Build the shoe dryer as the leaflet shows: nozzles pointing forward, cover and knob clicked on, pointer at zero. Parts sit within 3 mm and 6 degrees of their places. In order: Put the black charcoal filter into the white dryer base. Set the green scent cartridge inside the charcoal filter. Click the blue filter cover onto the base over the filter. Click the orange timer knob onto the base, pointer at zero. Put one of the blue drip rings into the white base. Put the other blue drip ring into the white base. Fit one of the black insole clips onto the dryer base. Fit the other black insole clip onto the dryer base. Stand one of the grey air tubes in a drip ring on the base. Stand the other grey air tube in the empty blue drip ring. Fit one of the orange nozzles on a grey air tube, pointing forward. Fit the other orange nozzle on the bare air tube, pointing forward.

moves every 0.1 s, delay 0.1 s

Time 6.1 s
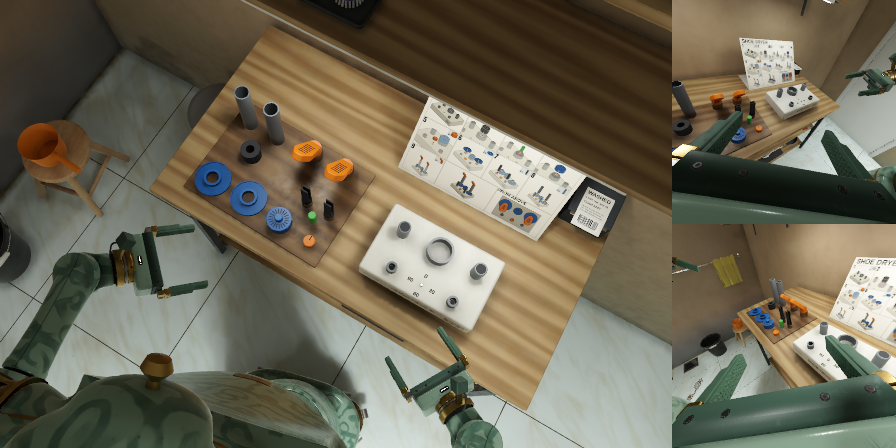C572 R540794279458537583588494548110e532732184 L434779321588540525529496404110e369731241

hold
B501498494
B503494480
B505488463
B506484449
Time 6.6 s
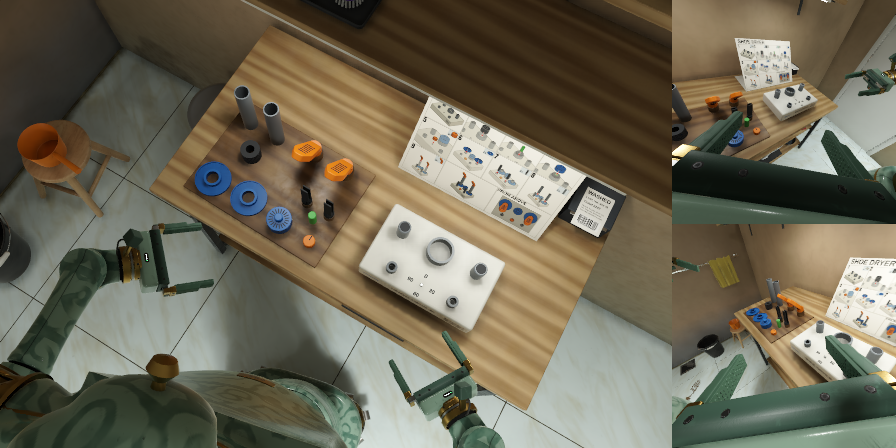C572 R544794276461537584590494544110e532732183 L439779322589539522525496403110e371731244

B507481441
B507481440
B506483448
B505488462
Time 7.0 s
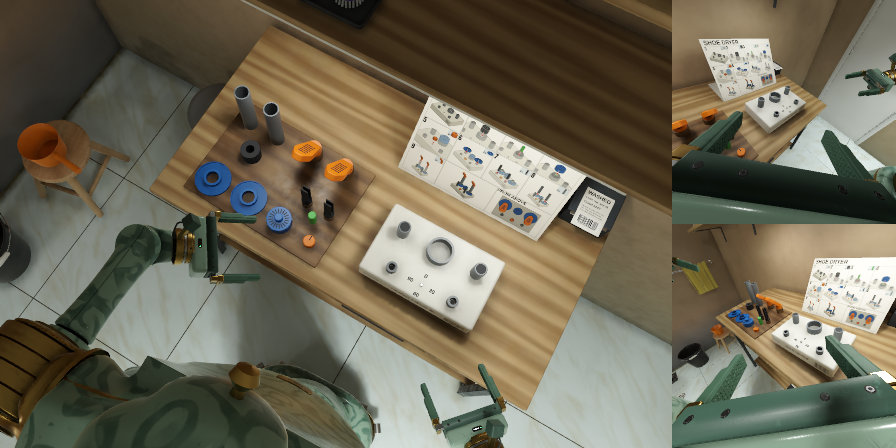C572 R561794262476537590596494528110e532732172 L465779324592540507509496400110e383731258

B503494480
hold
hold
hold
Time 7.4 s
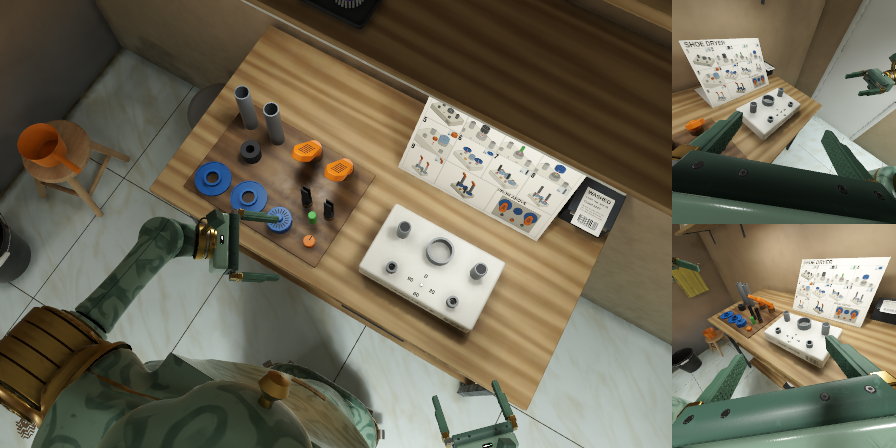C572 R564794257480537591597494523110e531732167 L472779324592539502504496400110e389731264

hold
hold
L500499500504509500500
L499499500509517500500
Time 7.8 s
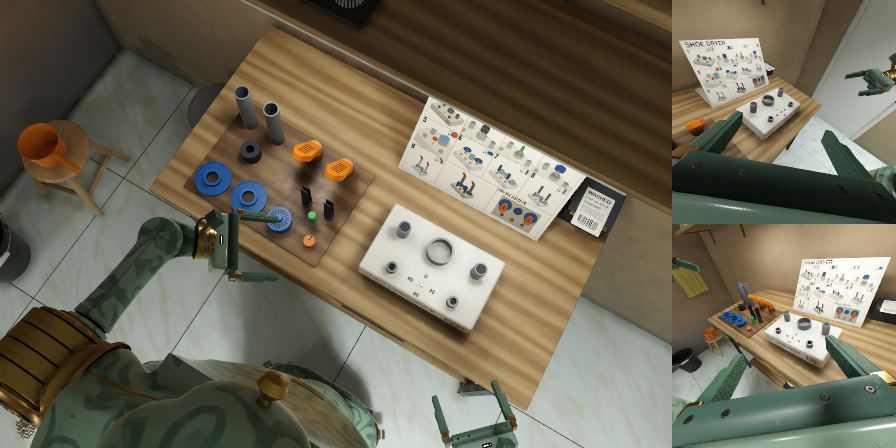C572 R564794257480537591597494523110e532732167 L472779324592540501502497400110e389731264

L497497502511521501500
L496496503512522501500
L494495503514522500500
L493493504515522499500
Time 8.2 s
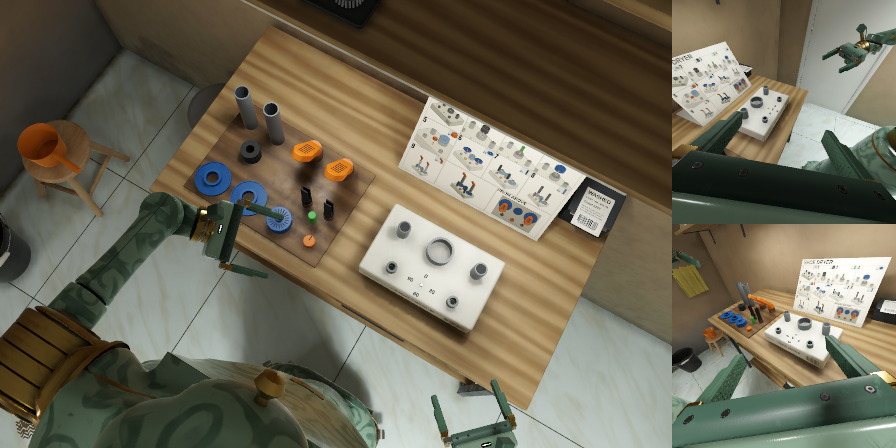C572 R564794257480537591597494524110e532732167 L471778325589541480472514405110e389730275

L491492504516522499500
L489492506516522499500
L488492506517523499500e504493522
L488491507518523498500
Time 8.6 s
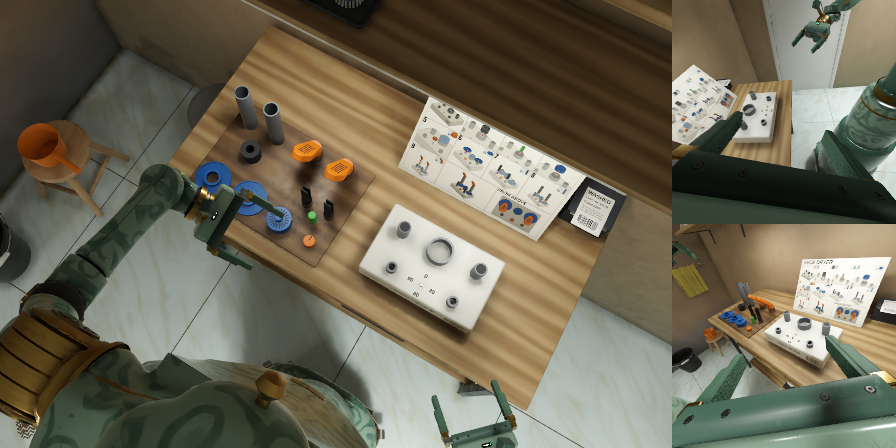C572 R564794257480537591597494523110e532732167 L467775327580547463444536425110e389727286

L487491508518523498500
L487491508518523498500
L487491509518524497500
L486491510518524497500
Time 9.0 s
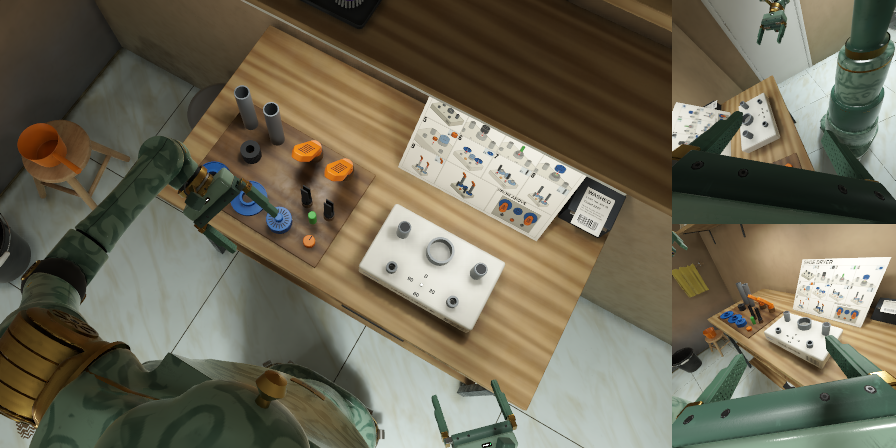C572 R564794257480537591597494523110e532732168 L461771330567556451426555461110e390723294

L486491511519524497500
L486491512519524497500e503493514
L486491513518525498500e505493514
L486491514518525498500
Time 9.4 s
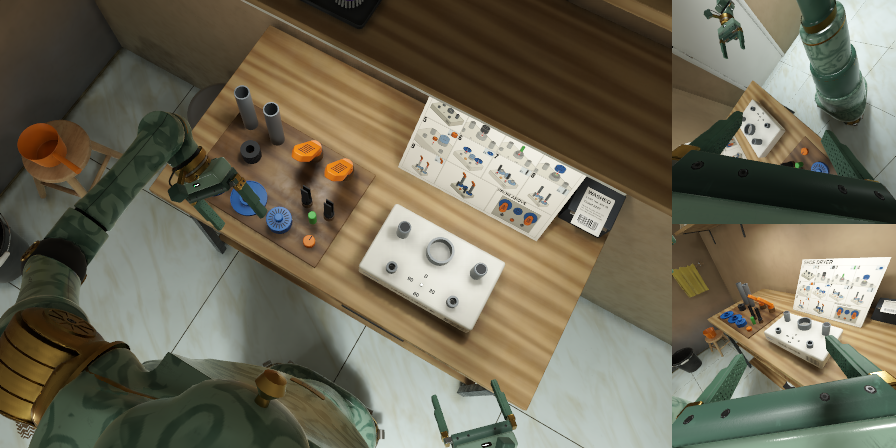C572 R564794257480537591597494523110e532732168 L455767335552567447423564505110e391720301

L487490516519526498500
L487490517519526498500
L488490518518526498500
L488489519518527499500e505495510
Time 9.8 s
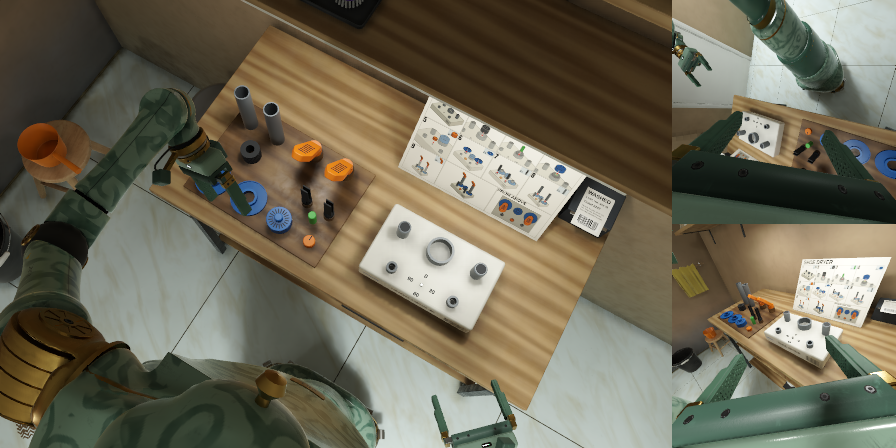C572 R564794257480537591597494523110e532732167 L450764342535580451437559550110e392716307

L489488520518527500500e506496509
L490487521517527500500e506496508
L490487522517527500500e502492509
L491486523517527501500e499490509
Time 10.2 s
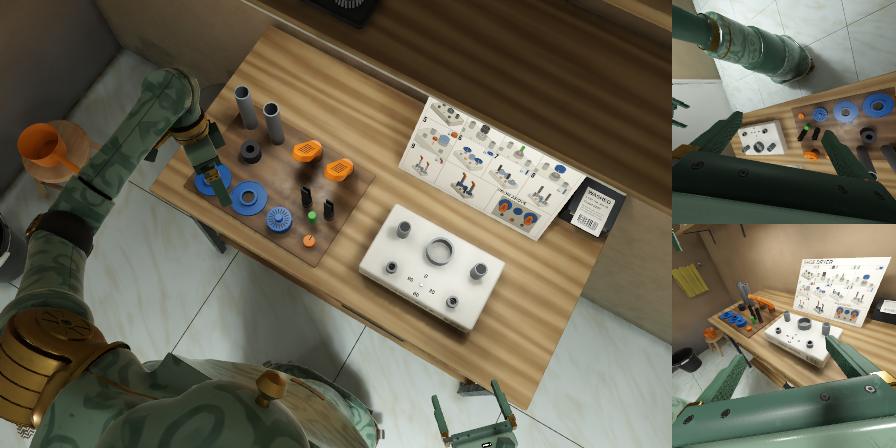C572 R564794257480537591597494523110e532732167 L445758351519591463465541584110e395714311

L492483524517527502500e500491509
L494482524517527502500e499490509
L494481525517527503500
L495480525517527504500
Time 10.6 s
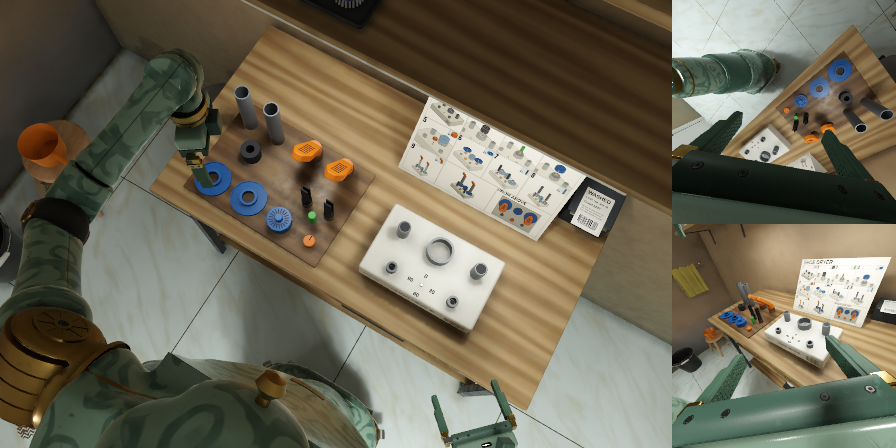C572 R564794257480537591597494524110e531732167 L442751362506598483503517598110e394710315

L496478525516527505500e502495505
L497477525516527505500e499492506
L498476525517527506500
L499476524517526506493
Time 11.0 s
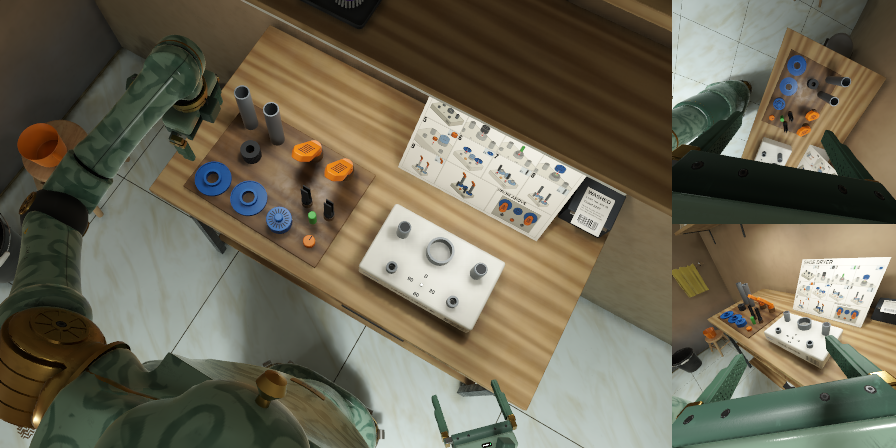C572 R564794257480537591597494524110e532732167 L440742373497600507542495591110e395707318

L499475523516525507500
L500475522516525508494
L501476521516525508500
L501478521516524508495
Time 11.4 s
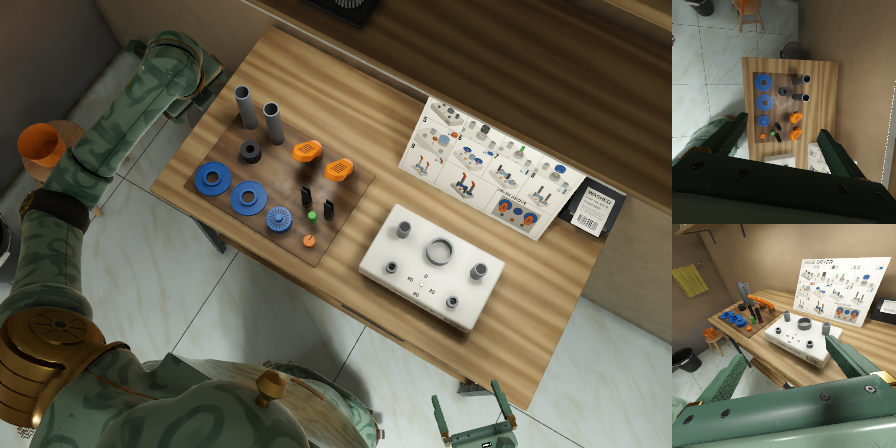C572 R564794257480537591597494523110e532732167 L440731383495594533574482565096e395706318

L501480521516523508500
L501481521516522508495
L501482520516521508500
L501483520517520508496
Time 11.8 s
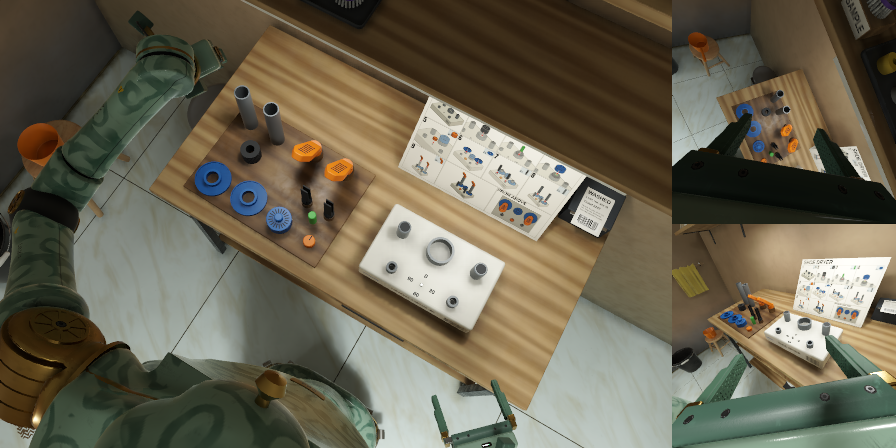C572 R564794257480537591597494524110e532732167 L441723392499584555593480532086e392705318

L502485519517519508500
L501487518516518508496
L500487517515516508500
L500489515515514508500
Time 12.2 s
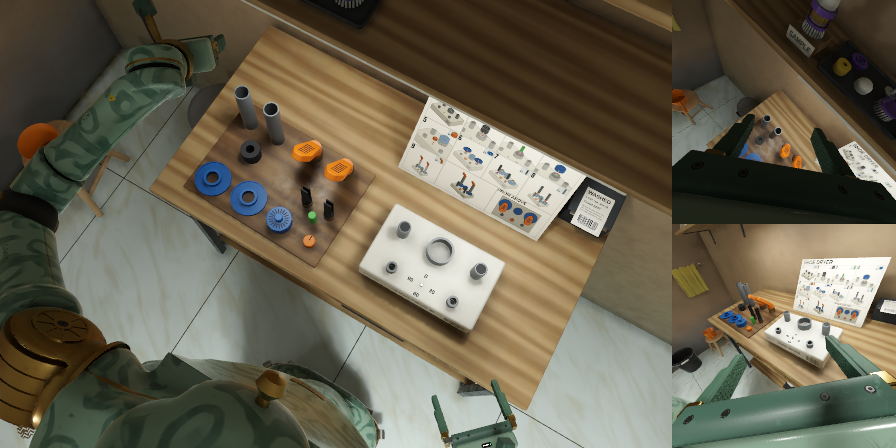C572 R564794257480537591597494524110e532732167 L441716402508567574599489499078e384701316

L500490513514513508500e489497494
L500492511512511507500
L500495506507506503500
L500498503503502501497
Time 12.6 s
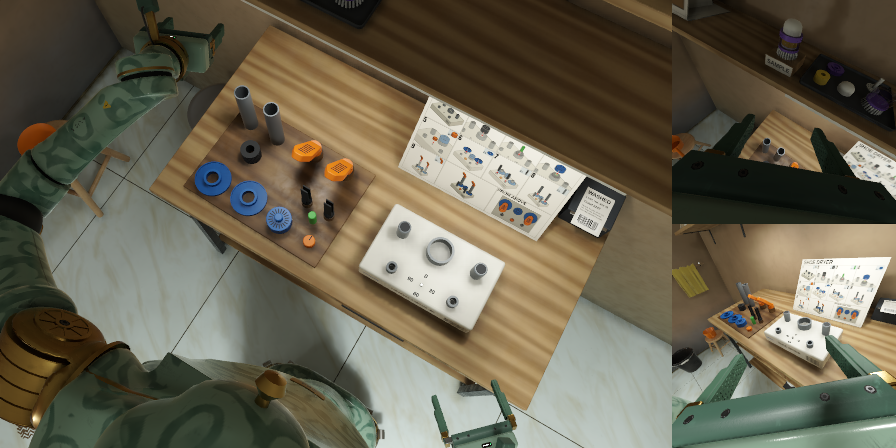C572 R564794257480537591597494524110e532732167 L441713406514555582599500483078e381700315

hold
L500500500
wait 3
R500502500e501503499 L500503500e498499501
R500506500e503506498 L500506500e496500502
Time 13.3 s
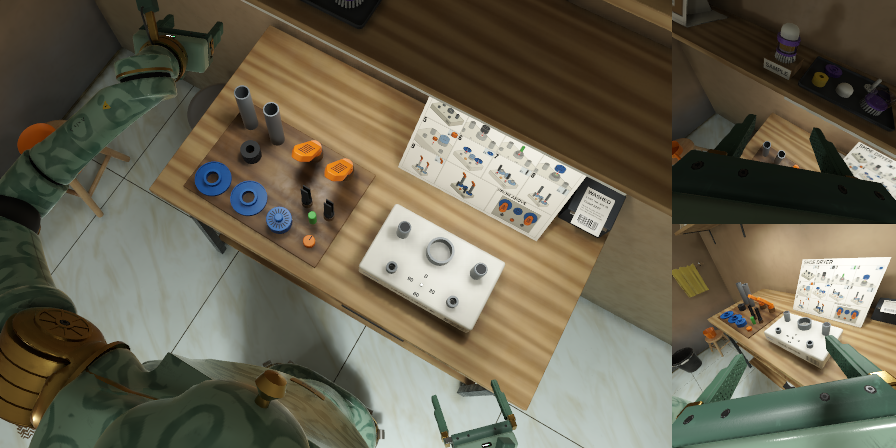C572 R564794257480537591597494524110e532732167 L441713407514554583598500483075e381700314

R500510500e504509497 L500510499e496503502
R500513499e503512497 L500512499e496506502
R500516499e503515498 L500515500e497510502
R500518499e503518498 L500518500e497514501
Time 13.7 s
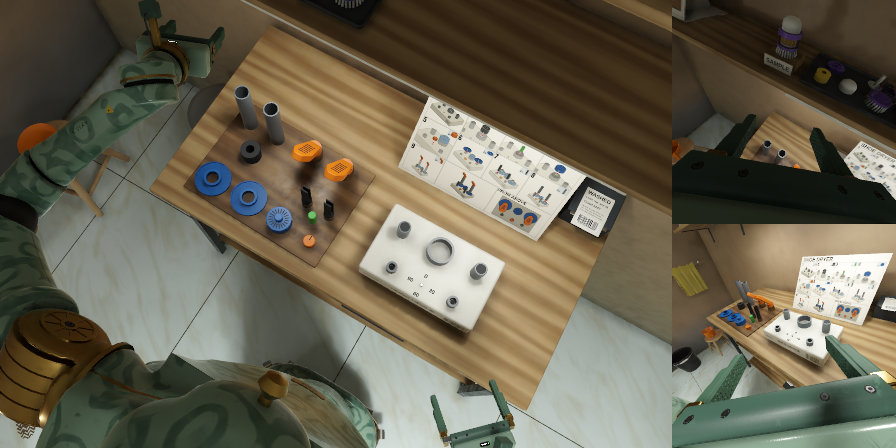C572 R564798257480537591597494523110e533736167 L441717407514554583598500483075e379701315

R500521500e503520499 L500522500e497516501
R500525500e502522501 L500525500e497517501
R500526500e502522502 L500525500e498518500
R500524500e502521501 L500524499e498518500
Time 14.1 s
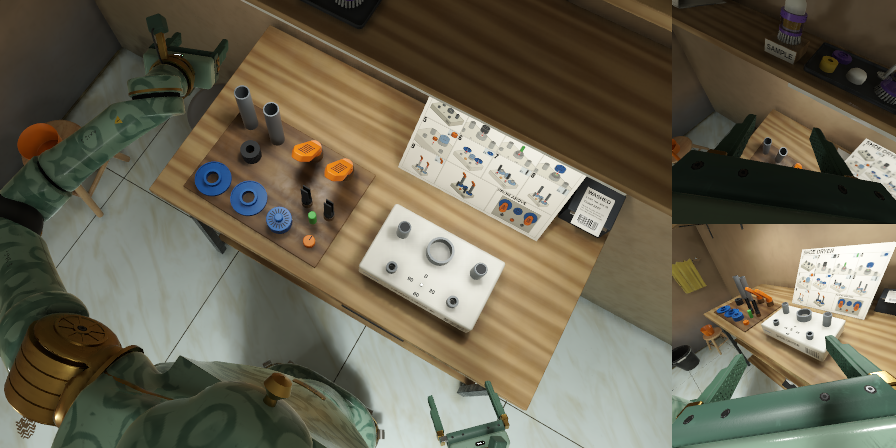C572 R564809257480537591597494523110e534746167 L441728407514554583598500483075e378709316

R500522500e502520500 L499522500e498518500
R500520500e501520499 L500520500e499518501
R500520499e501521499 L500521499e499519501
R500521499e501520499 L500521499e499518501
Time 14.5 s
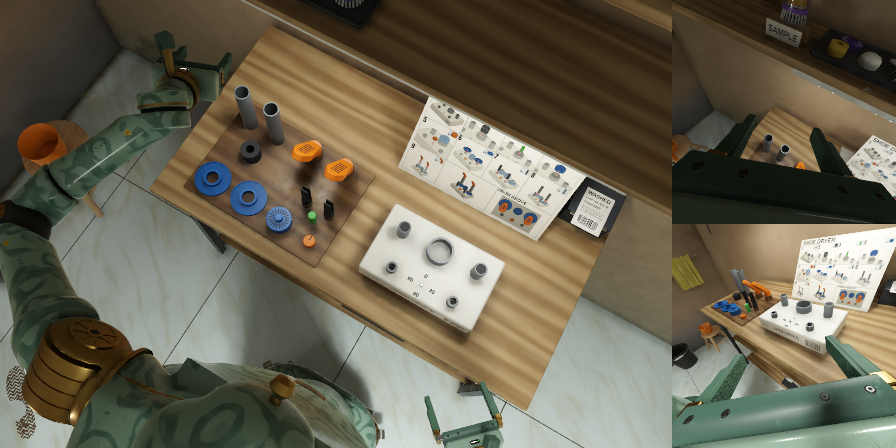C572 R564818257480537591597494523110e535753167 L441736407514554583598500483075e377715316

R500520500e501520499 L500520500e499518501
R500520500e501520499 L500520500e499518501
R500520500e501520499 L500520500e499518501
R500521500e501520500 L500520500e499519501
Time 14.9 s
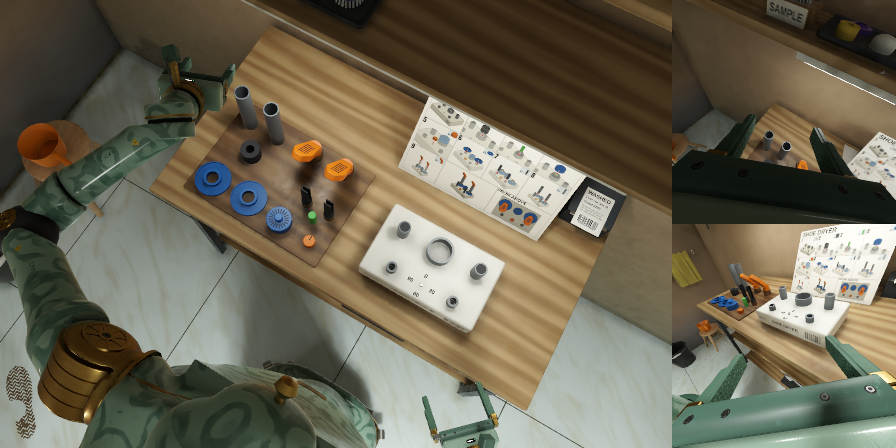C572 R564827257480537591597494524110e535762167 L441745407514554583598500483075e377723316

R500521500e501520500 L500520500e499519501
R500520500e501520499 L500520500e499518501
R500519500e501520498 L500519500e499518501
R500522499e501521499 L500522499e499520501
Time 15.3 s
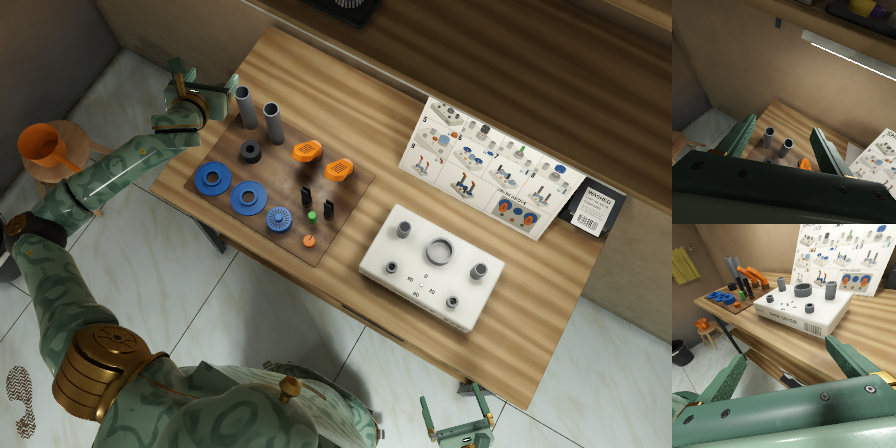C572 R564836257480537591597494523110e536770166 L441754407514554583598500483075e376731317

R500522499e501521499 L500522499e499520501
R500522500e501521500 L500522500e499520501
R500521500e501521500 L500521500e499519501
R500522500e501521501 L500522500e499519501
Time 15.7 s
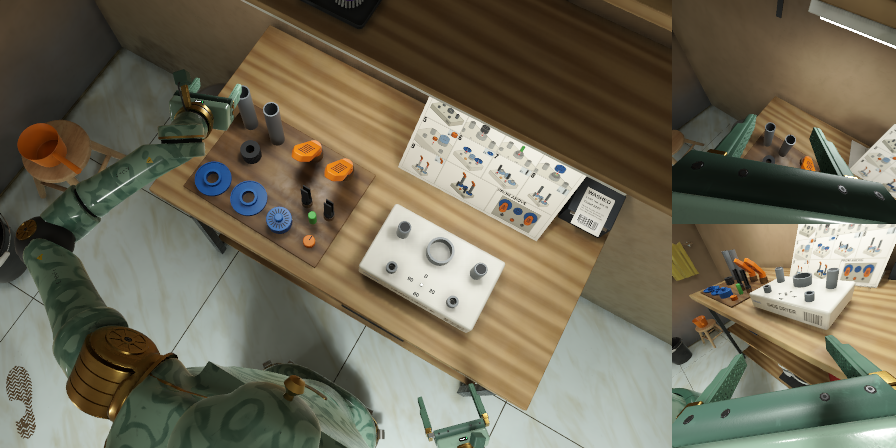C572 R564845257480537591597494524110e536780166 L442763407515554583598500482075e376740317

R500521500e501520500 L500522500e499519501
R500520500e501520499 L500520500e499519501
R500521499e500521500 L500521500e499519501
R500521499e500520500 L500521500e499519501
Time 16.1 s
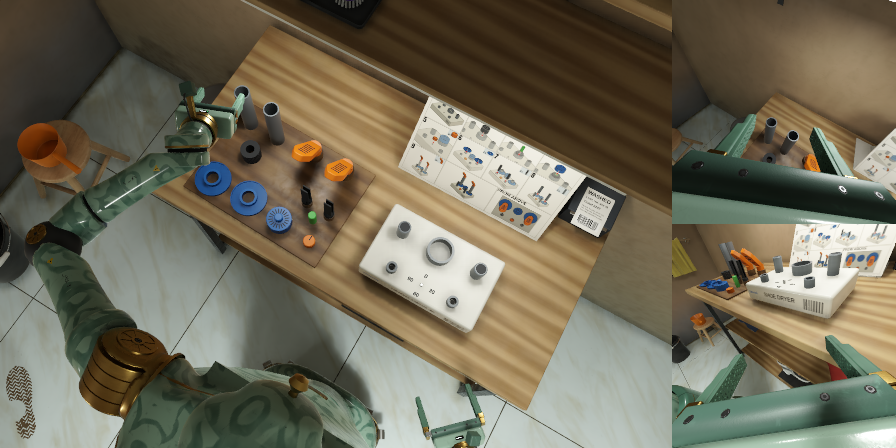C572 R564854257480537591597494524110e537788166 L442773407514554583598500483075e376748317

R500519500e501519499 L500520500e499518501
R500520500e501520500 L500520500e499518501
R500520500e501519499 L500519499e499518502
R500520500e501520499 L500520499e499518502
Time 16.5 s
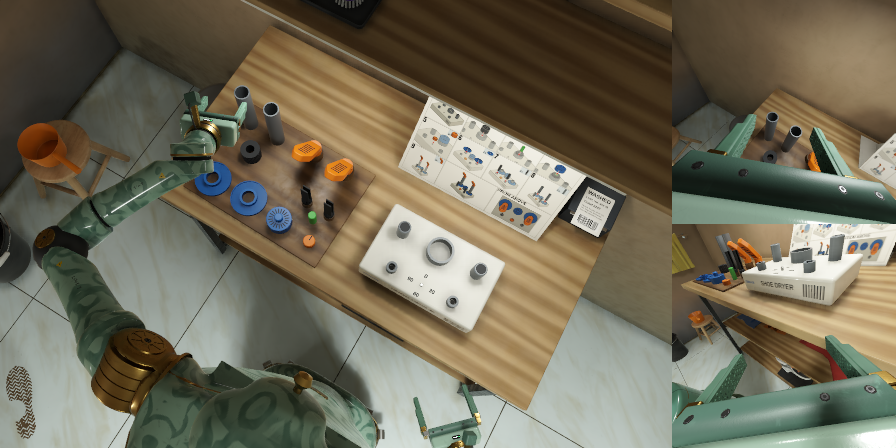C572 R564863257480537591597494524110e537797166 L441782407514554583598500483075e375756318

R500522499e501521500 L500522500e499519502
R500522499e501521500 L500522500e499519502
R500522500e501521500 L500522500e499519502
R500523500e501521501 L500522500e499519502
